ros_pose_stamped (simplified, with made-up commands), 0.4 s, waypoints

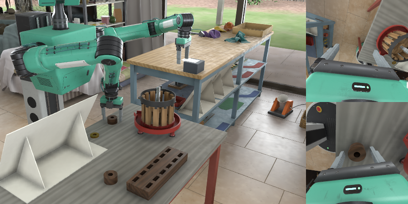R 300 53 24, 0 0 -100, 96 26 0, 80. L 559 377 304, 0 -1 -100, 0 -100 1, 110. Base. Camera 1111 -1149 768, -39 82 -41, 90 44 2
right_pose: {position: {x: 0.2996, y: 0.0530, z: 0.0243}, orientation: {x: -0.607, y: -0.795, z: 0.001, w: 0.000}}
right_gripper: {position: 0.0803}
left_pose: {position: {x: 0.5588, y: 0.3775, z: 0.3040}, orientation: {x: 1.000, y: 0.000, z: 0.001, w: 0.005}}
left_gripper: {position: 0.1100}
base: {forward: 0.0000, left: 0.0000, turn_left: 0.000}

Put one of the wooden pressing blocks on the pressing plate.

right_pose: {position: {x: 0.2995, y: 0.0527, z: 0.0244}, orientation: {x: -0.607, y: -0.795, z: 0.000, w: 0.001}}
right_gripper: {position: 0.0402}
left_pose: {position: {x: 0.5590, y: 0.3776, z: 0.3039}, orientation: {x: 1.000, y: 0.000, z: 0.002, w: 0.005}}
